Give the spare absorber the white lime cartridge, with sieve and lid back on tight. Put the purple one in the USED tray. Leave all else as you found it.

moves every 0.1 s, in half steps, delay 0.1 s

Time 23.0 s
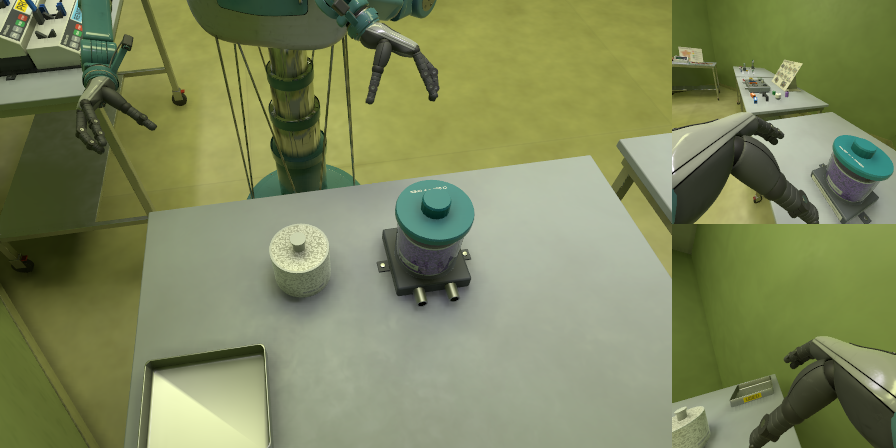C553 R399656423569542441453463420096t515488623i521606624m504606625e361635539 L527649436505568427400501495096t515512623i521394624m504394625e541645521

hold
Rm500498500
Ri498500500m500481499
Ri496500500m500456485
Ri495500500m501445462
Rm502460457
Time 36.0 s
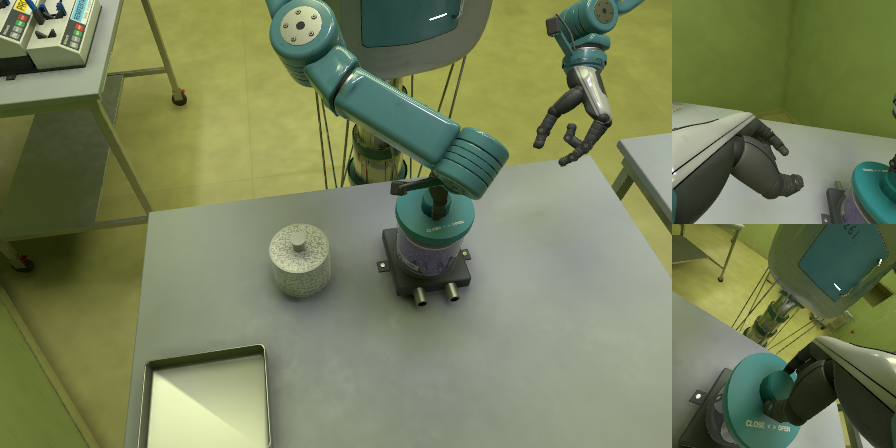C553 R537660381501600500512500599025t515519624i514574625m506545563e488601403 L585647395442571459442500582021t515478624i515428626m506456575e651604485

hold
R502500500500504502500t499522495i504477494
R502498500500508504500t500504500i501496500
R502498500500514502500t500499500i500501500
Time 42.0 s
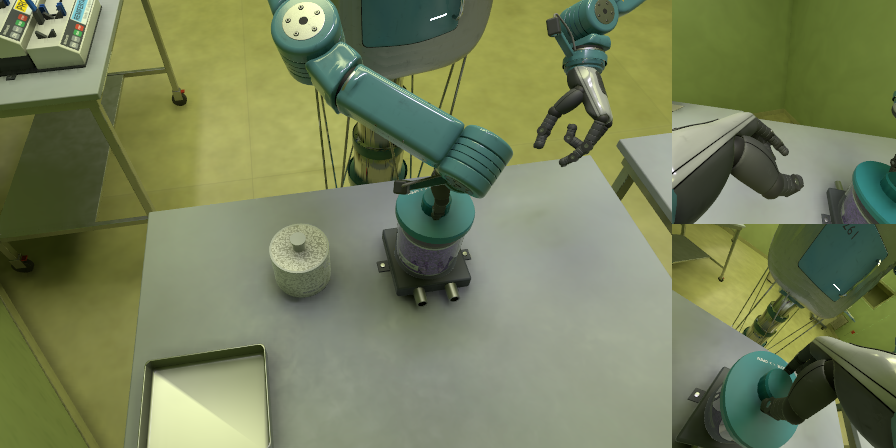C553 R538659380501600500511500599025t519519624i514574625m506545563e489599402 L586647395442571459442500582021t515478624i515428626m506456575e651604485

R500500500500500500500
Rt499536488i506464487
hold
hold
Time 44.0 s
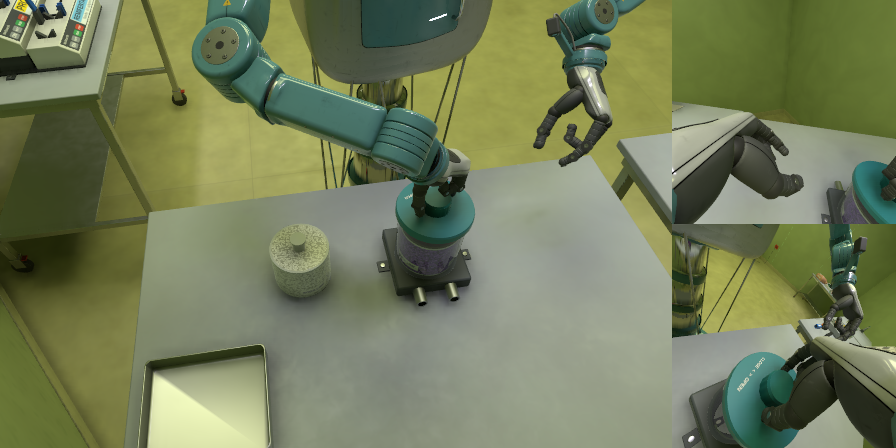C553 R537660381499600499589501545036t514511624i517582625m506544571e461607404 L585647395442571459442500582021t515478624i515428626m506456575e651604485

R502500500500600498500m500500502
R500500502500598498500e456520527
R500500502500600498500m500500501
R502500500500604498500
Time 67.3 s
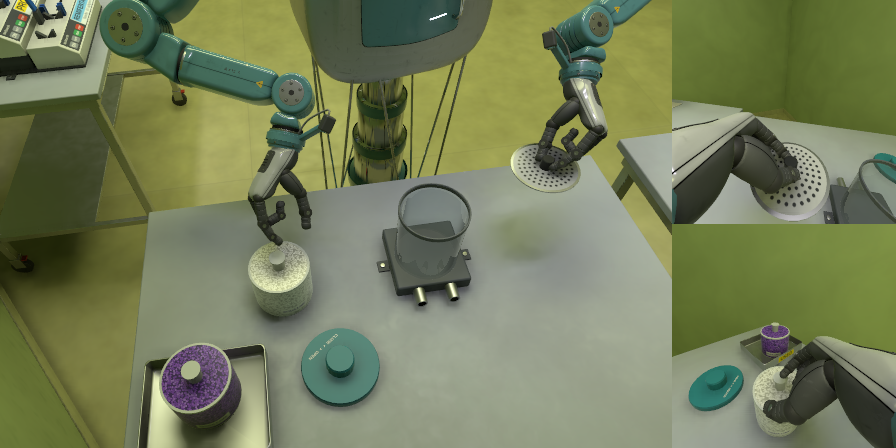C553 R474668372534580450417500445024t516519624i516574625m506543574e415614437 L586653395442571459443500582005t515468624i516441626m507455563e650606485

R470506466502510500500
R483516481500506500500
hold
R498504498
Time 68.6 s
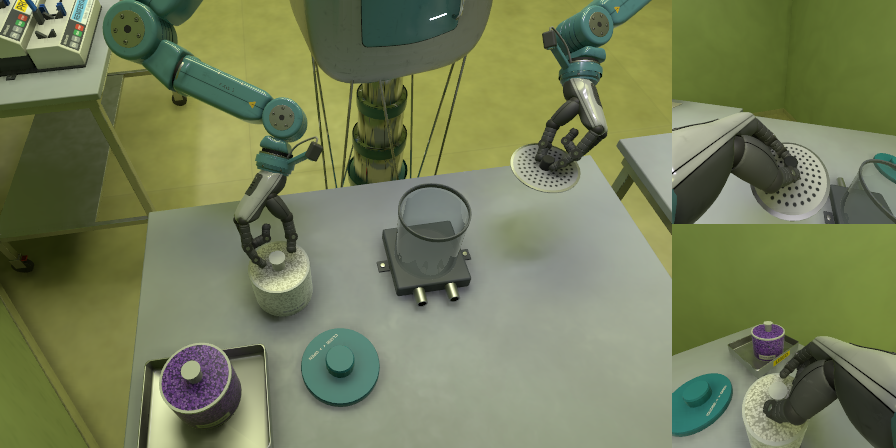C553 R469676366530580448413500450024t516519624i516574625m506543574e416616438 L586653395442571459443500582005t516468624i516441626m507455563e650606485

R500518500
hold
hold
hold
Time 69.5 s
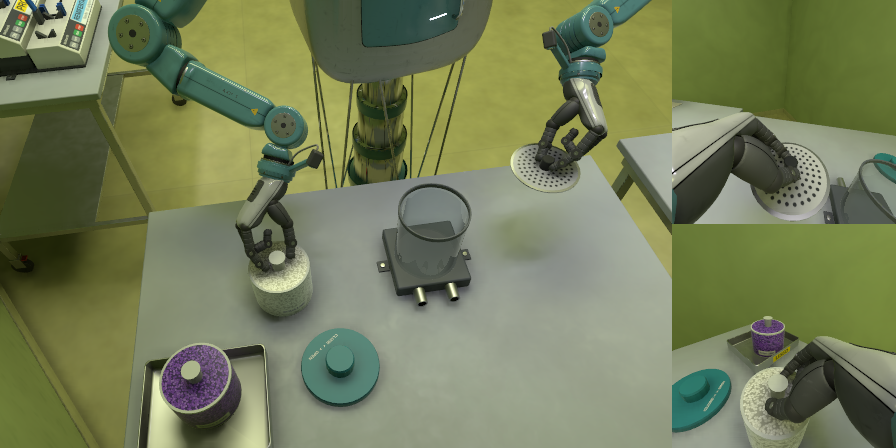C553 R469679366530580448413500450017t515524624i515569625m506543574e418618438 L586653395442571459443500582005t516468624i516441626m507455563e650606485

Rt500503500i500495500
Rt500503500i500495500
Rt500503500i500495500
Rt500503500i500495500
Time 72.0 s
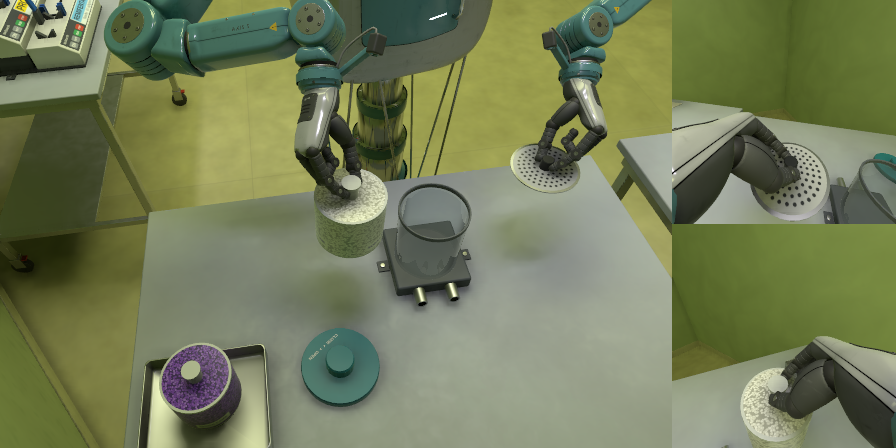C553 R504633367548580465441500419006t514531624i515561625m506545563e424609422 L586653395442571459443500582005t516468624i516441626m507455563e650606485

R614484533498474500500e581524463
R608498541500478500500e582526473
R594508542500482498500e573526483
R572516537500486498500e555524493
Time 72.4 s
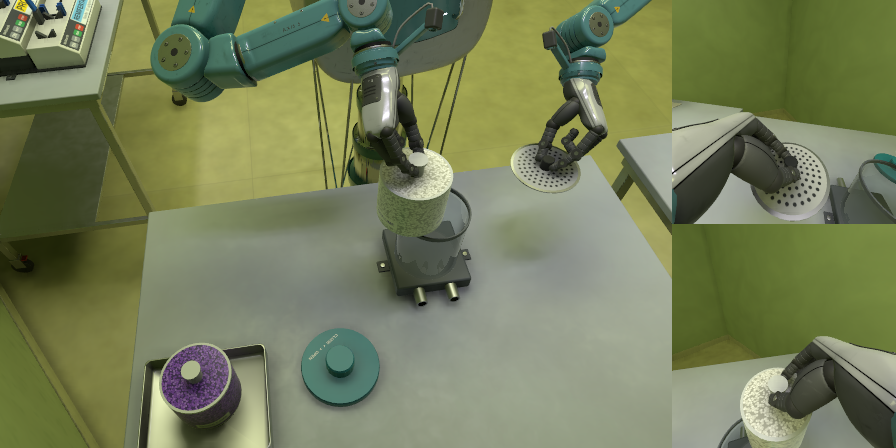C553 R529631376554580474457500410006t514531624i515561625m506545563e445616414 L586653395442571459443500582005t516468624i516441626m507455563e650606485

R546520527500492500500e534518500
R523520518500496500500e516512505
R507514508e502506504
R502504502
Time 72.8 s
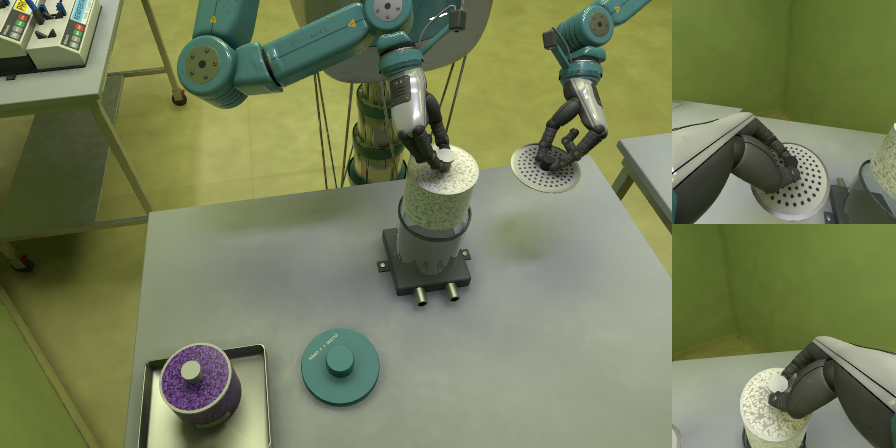C553 R536636380555580476460500408006t514531624i515561625m506545563e450619414 L586653395442571459443500582005t516468624i516441626m507455563e650606485

hold
R500496502t507533485m500500499
hold
hold
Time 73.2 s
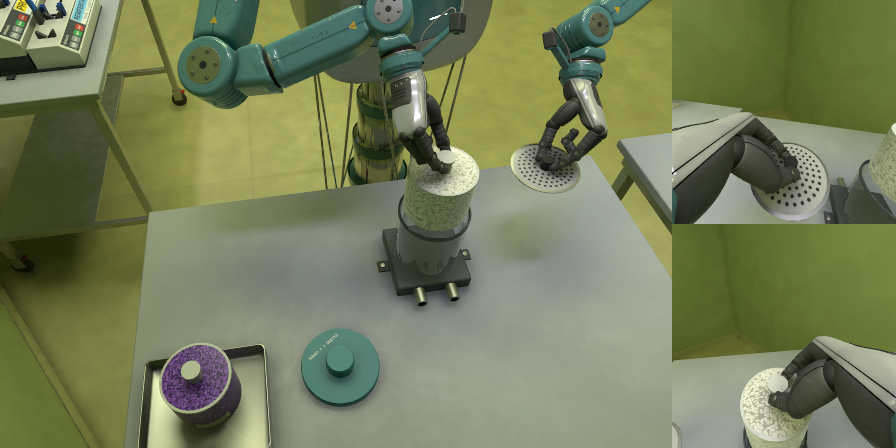C553 R536636380555580476460500408006t515531624i515561625m506545563e450619414 L586653395442571459443500582005t516468624i516441626m507455563e650606485

hold
R500504500
R502510498
R502516498
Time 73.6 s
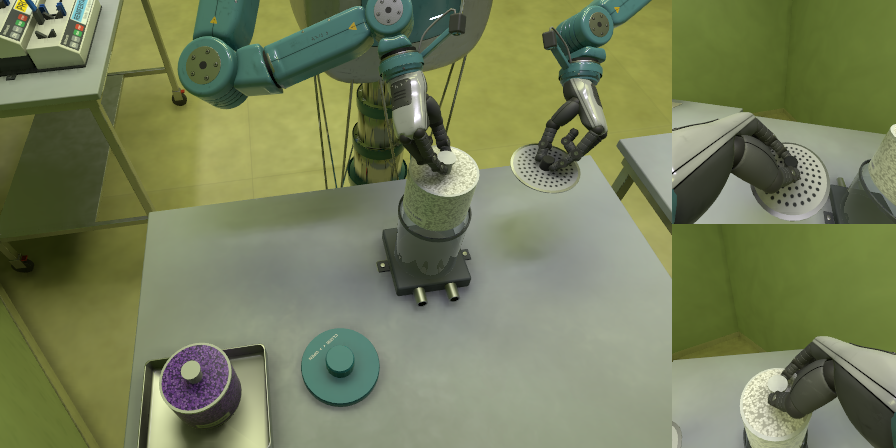C553 R536637380555580476461500408006t515531624i515561625m506545562e450620414 L586653395442571459443500582005t516468624i516441626m507455563e650606485

R500518500
R500522502
R498524502
R498534502
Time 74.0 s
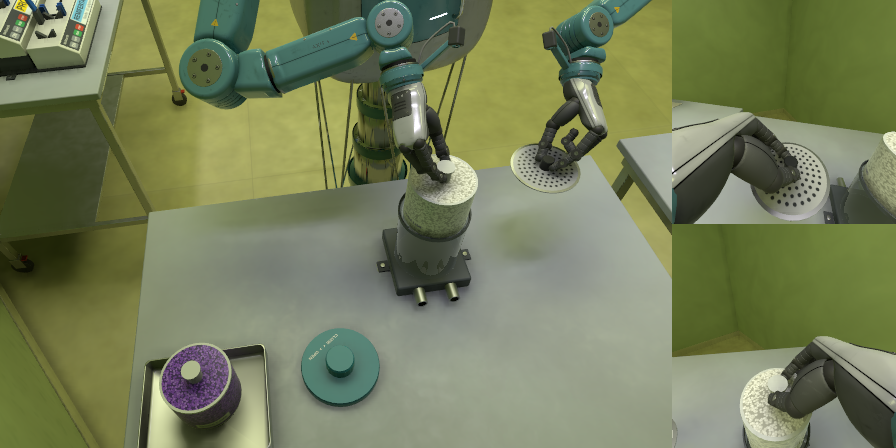C553 R537642380555580476461500408006t515531624i515561625m506545562e450621416 L586653395442571459443500582005t516468624i516441626m507455563e650606485

R498548500e489512513
R498564502e489514517
R498572502e491518521
R498576502e492520524
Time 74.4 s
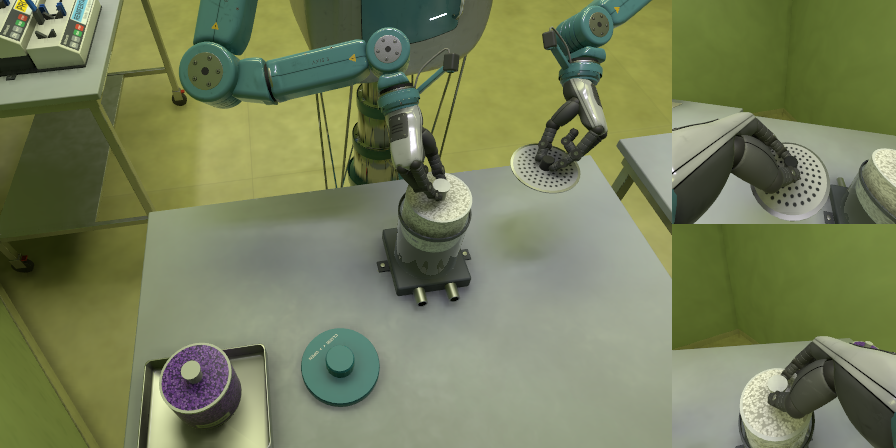C553 R537654380555580476461500408006t515531624i515561625m506545562e448624419 L586653395442571459443500582005t516468624i516441626m507455563e650606485

R498570502e497518520
R498556502e499514516
R498542502e499510512
R500528502
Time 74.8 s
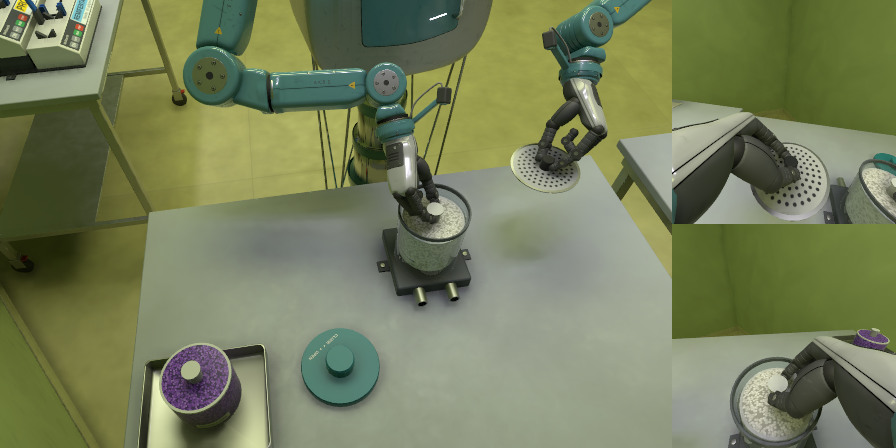C553 R536668380555580476461500408006t515531624i515561625m506545562e447628424 L586653395442571459443500582005t516468624i516441626m507455563e650606485

R498518502
hold
hold
hold
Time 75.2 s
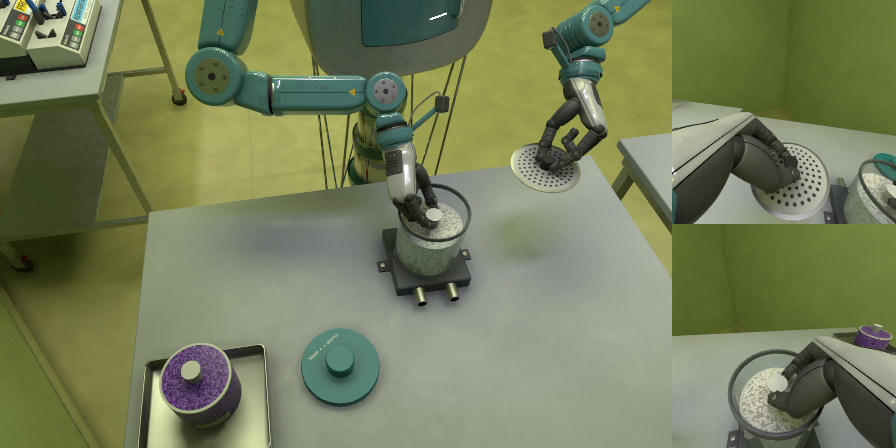C553 R536671381555580476461500408006t516531624i516561625m506545562e448629425 L586653395442571459443500582005t516468624i516441626m507455563e650606485

R500504498t504525490i505474488
R500502498t501509497i501491497
Rt500499500i500501500
Rt500499500
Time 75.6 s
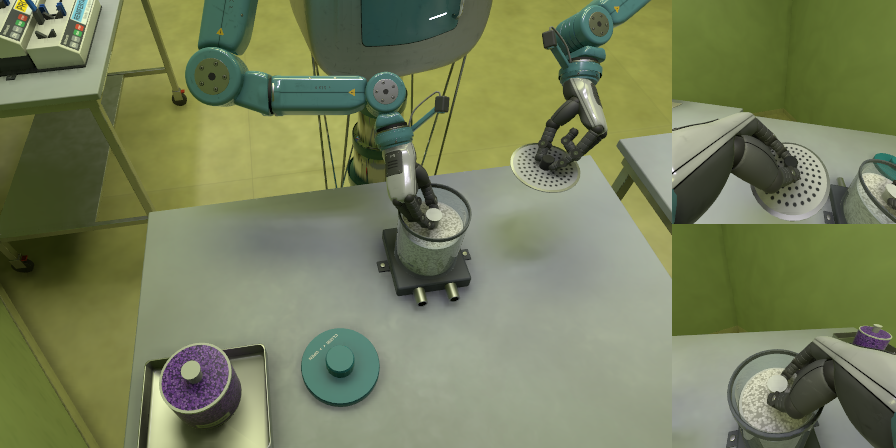C553 R536671381555580476461500408008t516530624i515561625m506545562e448629425 L586653395442571459443500582005t516468624i516441626m507455563e650606485

Rt500499500i500502500
Rt500499500i500503500
Rt500496500i500506500m500500502
Rt500490500i500511500
Rt500484500i500515500m500500505
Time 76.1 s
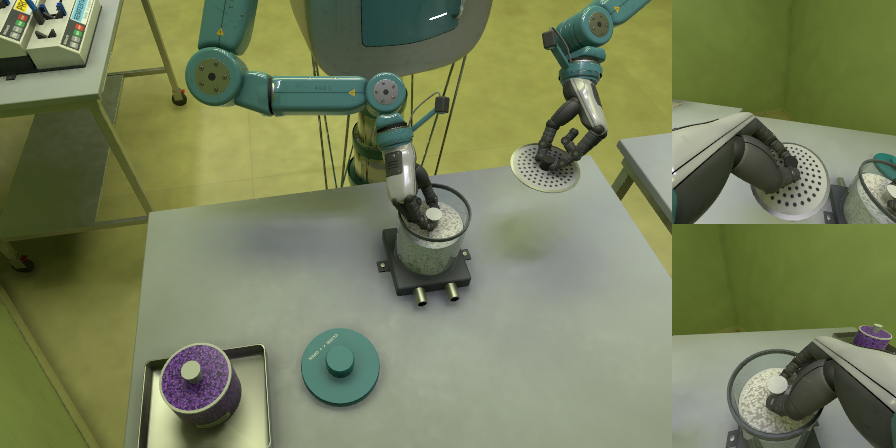C553 R536672380555580476460500408014t516526624i516565625m506545563e448629425 L586653395442571459443500582005t516468624i516441626m507455563e650606485

R500498500t500485500i500516500m500500506
R500488502m500500506
R500476500500498500500t500496500m500500505 L498500500
R500456500m500499505 L488498495
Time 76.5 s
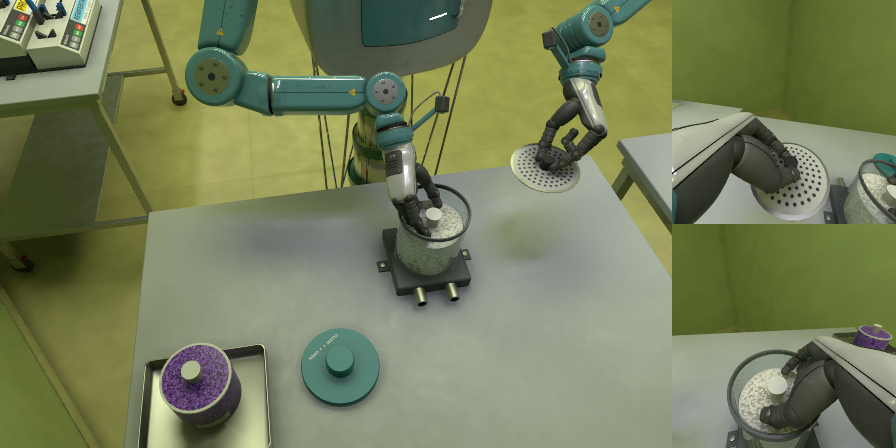C553 R536671381555580476461500408039t515510624i515583625m506545569e447629425 L586653395442571459443500582005t516468624i516441626m507455563e650606485

R498440496 L470498492
R485442481502498506500e490470473 L445498484500498500500
R470452460505496510500e482460467 L419500477500496500500
R452470437507494514500e470452468 L398502469500494500500
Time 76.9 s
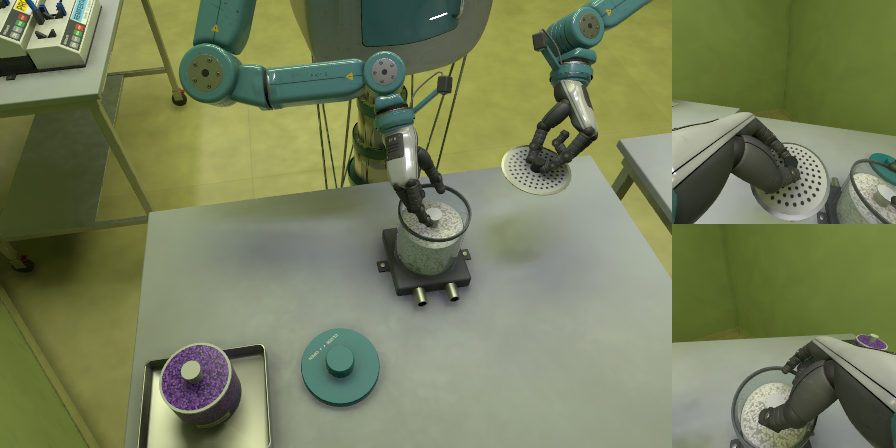C553 R535660379554581477462499408040t516508624i515584625m506544574e446625421 L579652393442571459442500582005t516468624i516441626m507455563e647609481

R439486418509492521500 L384504469t506466485i507534481
R432504407508490525500 L380506468500494500500e405544424
R428518403510488529500 L384512469500494500500e398536431
R428530403510488531500 L398520471500496500500e405530448
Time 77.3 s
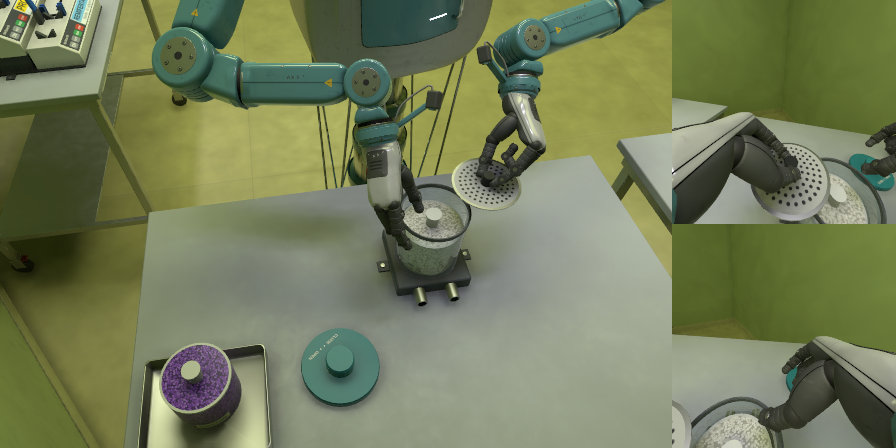C553 R523657363543589485467500406040t516508624i515584625m506544574e440615415 L556653386444571457439500579005t517468624i516441625m507455563e630619465

R432538407510488531500 L419526479500498500500e420524467
R436550412508486531500 L451528489500498500500
R439558416506486532500 L476524494
R445570424506488530500 L492514499
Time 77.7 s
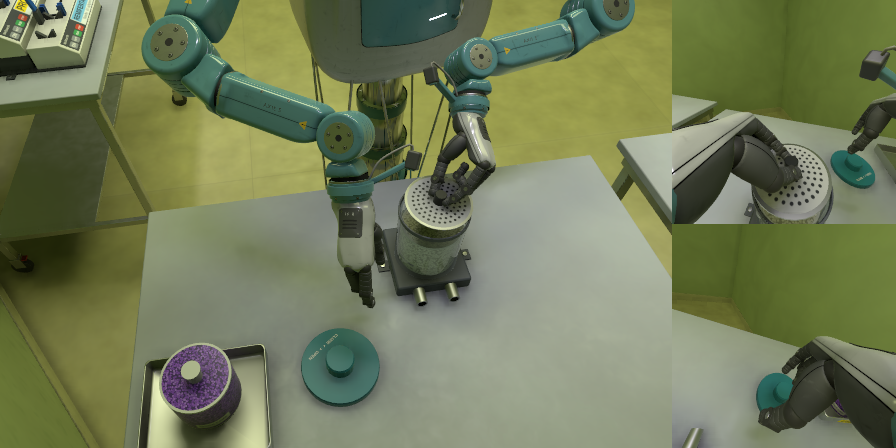C553 R508665344523597495476501403040t516508624i515584625m506544574e441609410 L539658381445571456437500578005t518469624i516441625m507455563e613625457

R454580435504490526500 L498504500t502466484
R467580452503492520500
R480572471501494514500
R491556487499496510500
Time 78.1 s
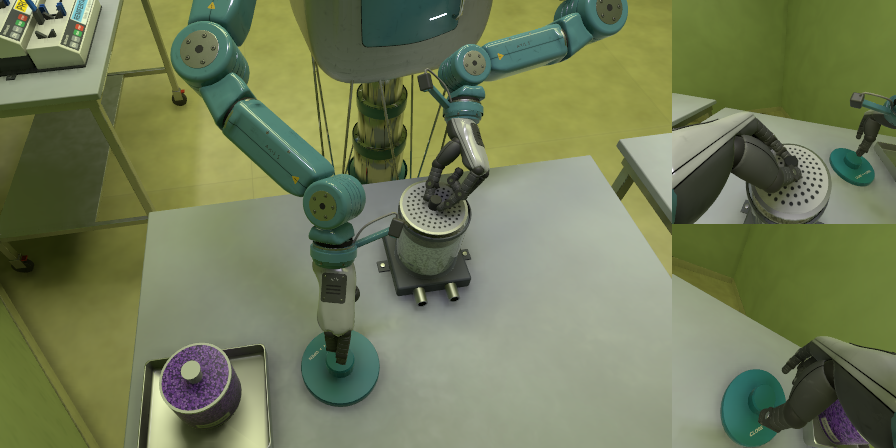C553 R497681330505600500484501401040t516509624i515584625m506544574e453610407 L538660381445571456437500578005t517468624i516441625m507455563e612626457

R498538498
R500518500
hold
hold
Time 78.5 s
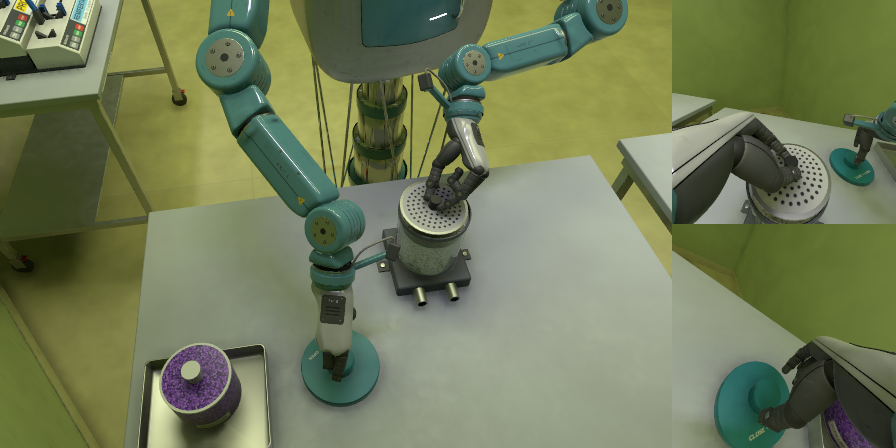C553 R495689328500600500485500401040t516509624i515584625m506544574e459613408 L538660381445571456437500578005t517468624i516441625m507455563e612626457

L502500500494500496500
L504500500491500491500
L504500500493500492500
hold
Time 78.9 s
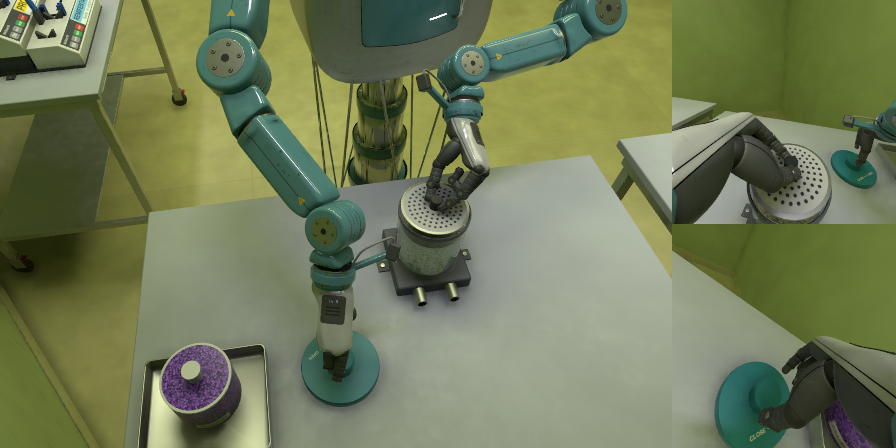C553 R496689328500600500485500401040t516509624i515584625m506544574e459613408 L538660381447571453437505578005t517468624i516441625m507455563e612626458

hold
hold
R500508500 L498504502
R500516500 L496510504t501466485
R500530502 L498514502
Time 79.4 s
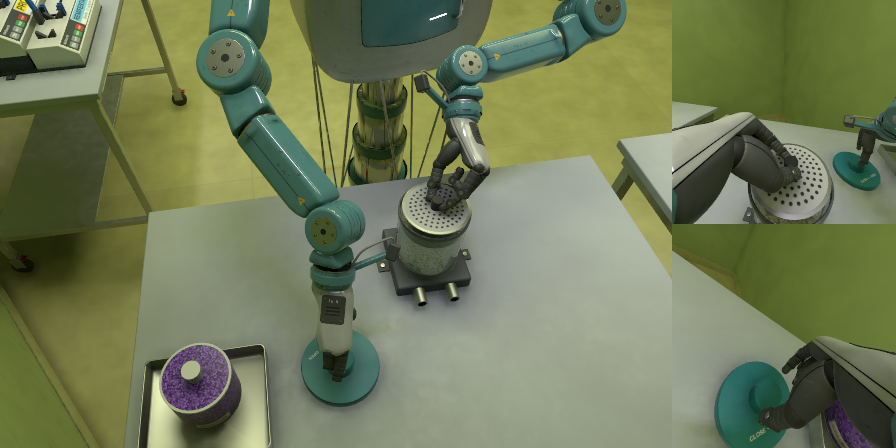C553 R495690328500600500485500401040t516509624i515584625m506544574e460613408 L539660381449571452438507578005t517468624i516441625m507455563e612626458

R500536502 L500514500
R500534502 L500514500
R500522500500500502500 L498512500
R500510500
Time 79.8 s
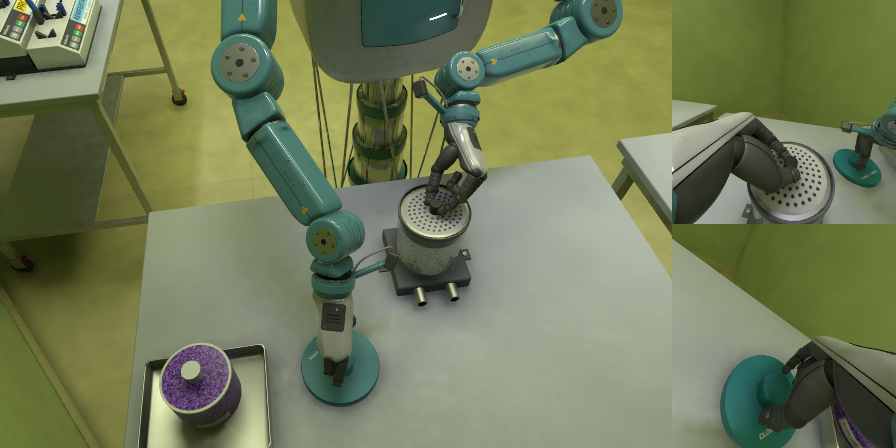C553 R495697328500600500485500401040t516509624i515584625m506544574e465616409 L538663381449571452437507578005t516468624i516441625m507455563e611627459

L500504502
R498500498
hold
L498504502
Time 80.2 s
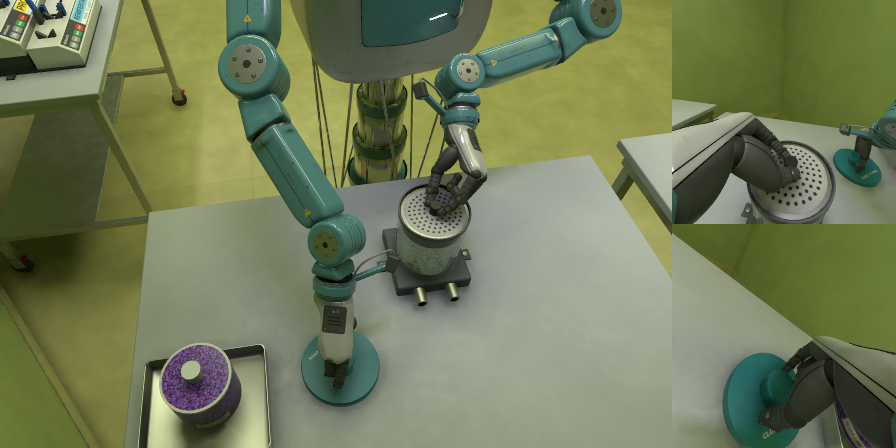C553 R495698328500600500485500401040t516509624i515584625m506544574e466616409 L538664381448571452437507578005t516468624i516441625m507455563e611628459

R500500500 L500500500
hold
hold
hold
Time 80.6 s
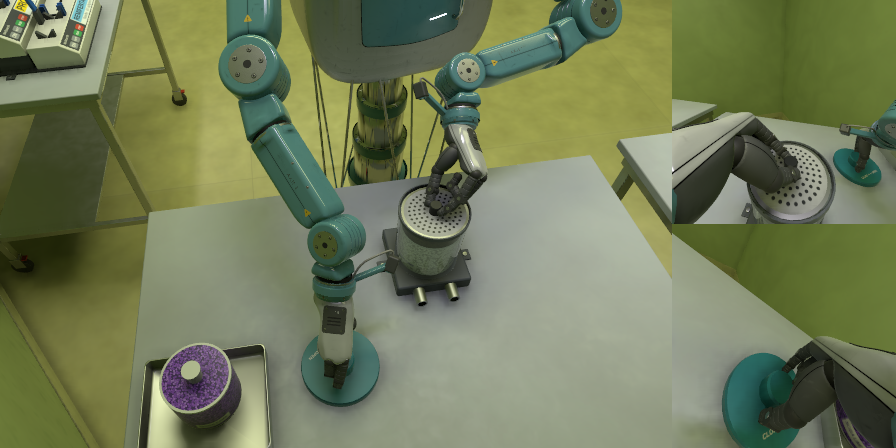C553 R495698328500600500485500401040t516509624i515584625m506544574e467616409 L538664381448571452438507578005t516468624i516441625m507455563e611628459

L500500500
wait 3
Rt500504500i500496500 Lt502476491i505526488
Rt500505500i500495500 Lt500493498i501508498
Rt500505500i500495500 Lt500501500i500499500
Rt500504500i500495500 Lt500501500i500499500
Rt500504500i500495500 Lt500501500i500499500
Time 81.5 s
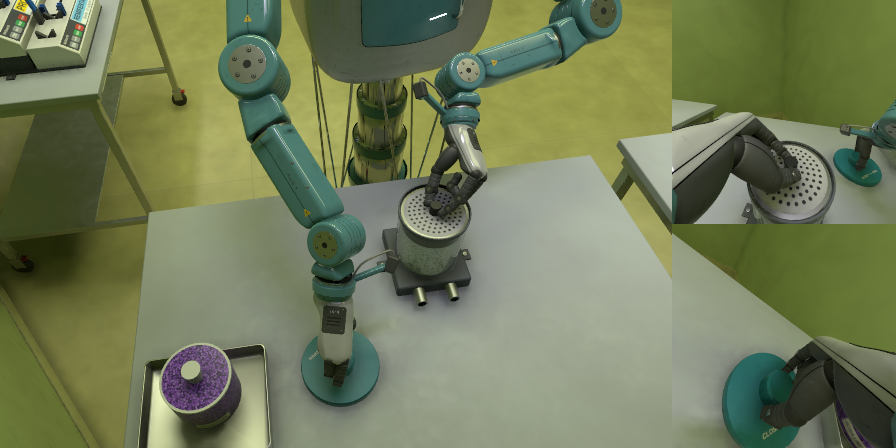C553 R495698328500600500485500401033t516513624i515579625m506544574e466616409 L538664381448571452438507578008t516470624i515439626m507455563e611628459

Ri500495500 Lt500502500i500499500
Rt500504500i500495500 Lt500506500i500494499m500500502
Rt500499500i499500500 Lt500512500i500487499m500501505
Rt501514498i501487498m500500498 Lt499517499i500484499m500503506
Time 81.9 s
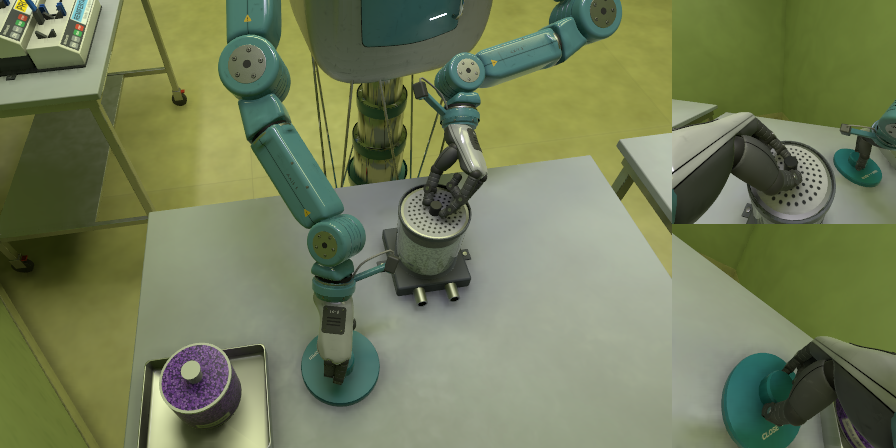C553 R495698328500600500485500401029t515516624i515575626m506544574e466616409 L538664381449571452438507578017t516476624i515432625m507455565e611628459

Rt502527494i503474493m500500497 Lt499521499i500483500m500500506
Rt503536489i505466488m500500497 Lt499525498i500484500m500500506
Rm500500497 Lt499522498i500488500m500499505
Rt503537488i503464486m500500497 Lt499516498
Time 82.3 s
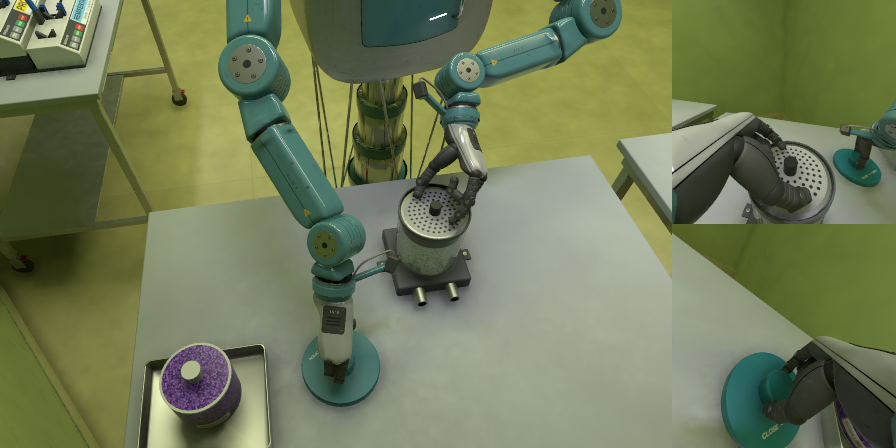C553 R495698328500600500485500401024t515519624i521573626m506544571e466616409 L538664381448571452438507578054t516503623i515412625m507456573e611628459

Rm500500497 Lt500508499
R500498500t507536488m500500497 L500498500t500502500
R500488500 L498490502t500499500
R500476500500496500500m500500497 L500478504t499497500
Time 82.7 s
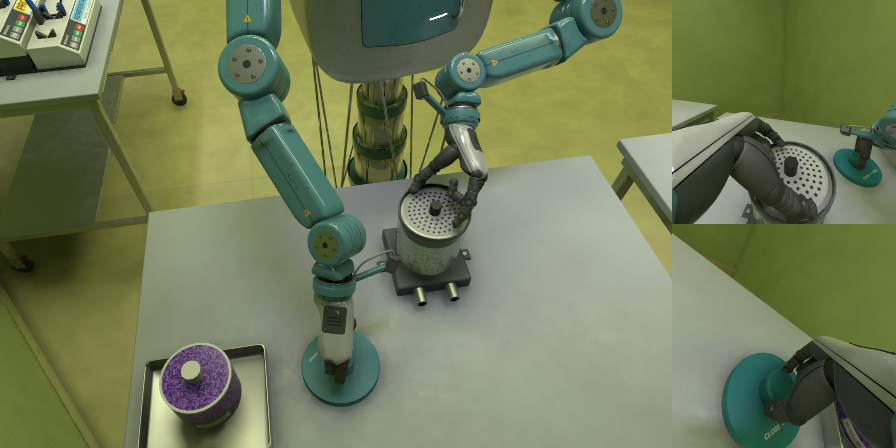C553 R495698328500600500485500401025t515519624i517573625m506544567e466616409 L539663381449571452438507578060t516508623i515410625m507456574e611627459

R500460500500484500500 L510462505t499493501
R502446502500470500500m500500497 L526454508t499491501
R506432506500456500500 L555452514502502502500t500493501e561472510
R509424513500444498500 L583458521504504504500e588464528
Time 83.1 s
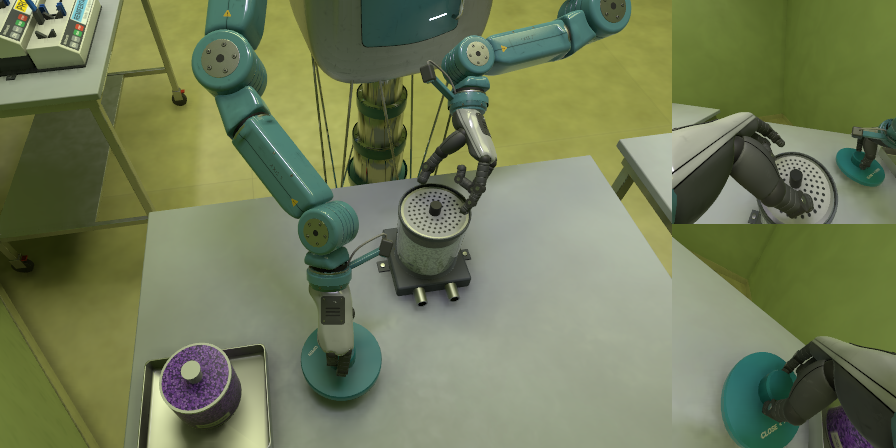C553 R496688328499600500501500400025t516519624i517573625m506544564e458614408 L542656383448571453438507578052t515500624i515410625m507456574e614626459

R515418519502430498500m500501499 L606464527504504504500e603458547
R520416525502420500500 L616474531504506502500e604452563
R526422532500414500500 L618484534504506502500e600446573
R530428536500410500500 L614492531504506504500e587446578
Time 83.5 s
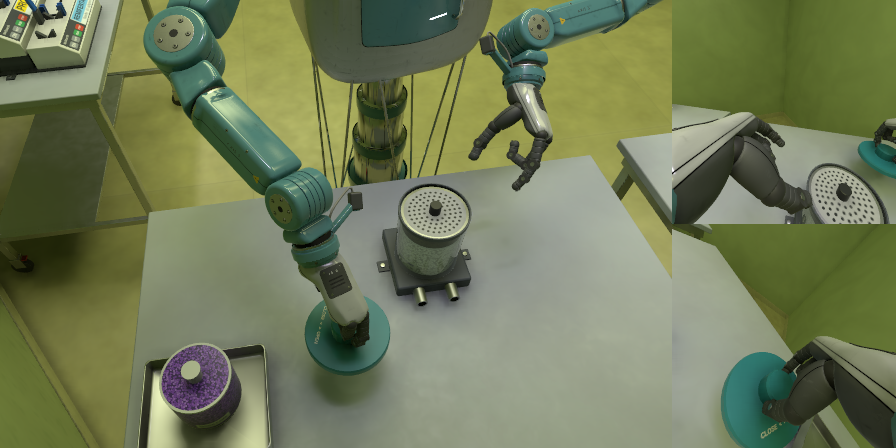C553 R499672333499600500550500413025t516519624i517573625m506545563e443604407 L564649389445571456440503580050t515498624i515409625m507456574e634617468

R533436540502408498500 L599506526e566456572
R535440542502408498500 L579516521502502502500e542468559
R539448547502408498500 L547522513e522484537
R541454549502408500500 L524522506
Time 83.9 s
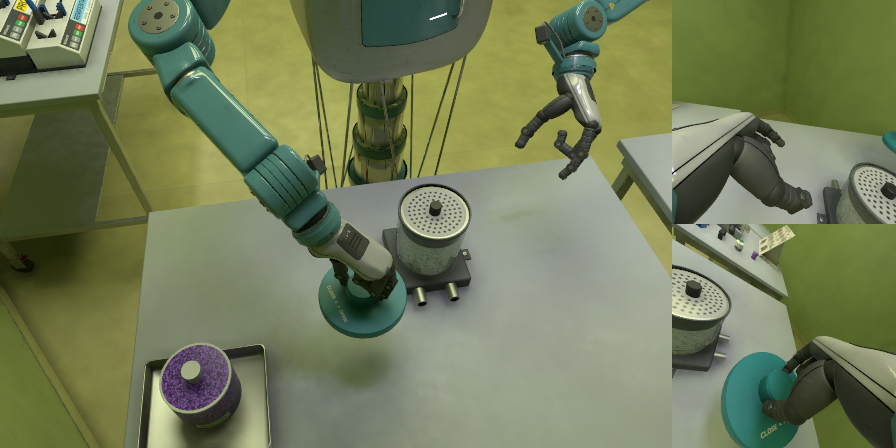C553 R506659342499600500593500462025t517519624i517573625m506545563e441598406 L583650394442571459442500582050t515498624i515409625m507456574e648608483

R545462551502408500500 L508516501
R547466555502410498500 L502506500
R550472559502410498500
R550476561500410500500
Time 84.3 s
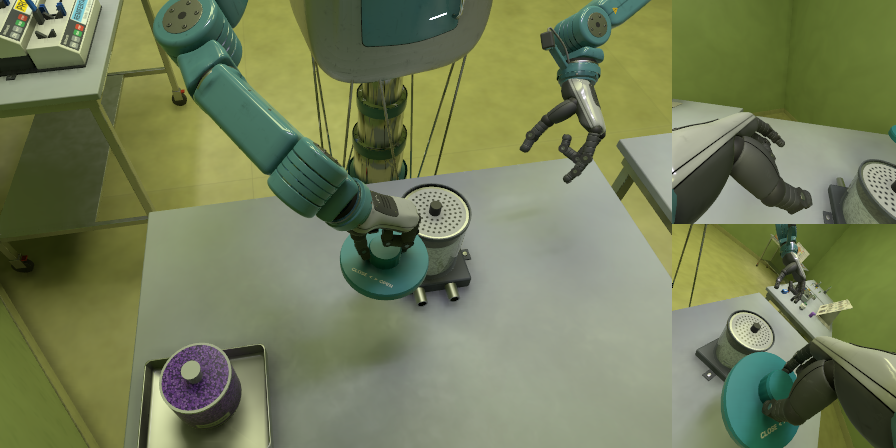C553 R515651353500600500596500527025t517519624i517573625m506545563e451596401 L585653395442571459442500582050t515498624i515409625m507456574e649608485

R554482564500410502500
R556486566502412502500
R556492570502416500500
R554500570502422500500e574492499
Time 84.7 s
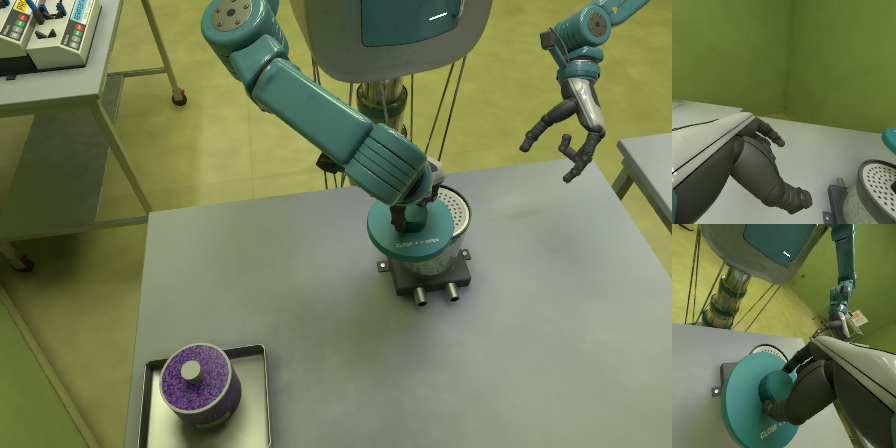C553 R526647366500600500560500580025t517519624i517573625m506545563e468594398 L585653395442571459442500582050t515498624i515409625m507456574e649608485

R550510563500434500500e564494502
R545516553500448502500
R532524540500464500500
R520530525502476500500
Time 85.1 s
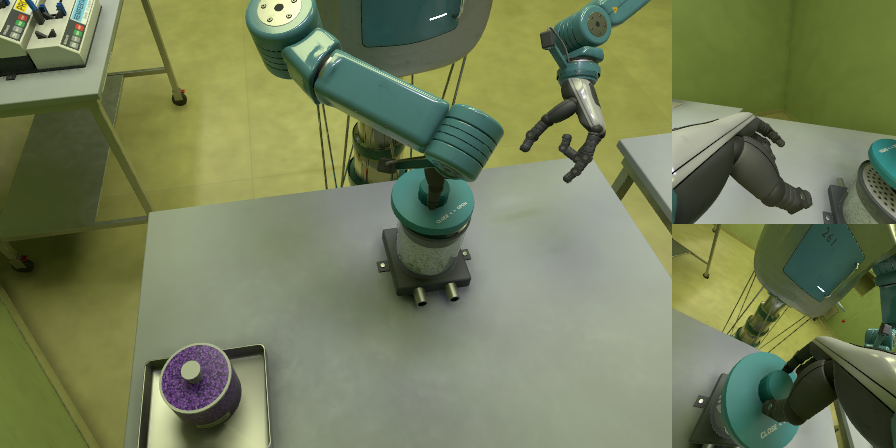C553 R536650379500600500519500598025t517519624i517573625m506545563e482593399 L585653395442571459442500582050t515498624i515409625m507456574e649608485

R509530513502488500500
R502524504500496500500
hold
hold
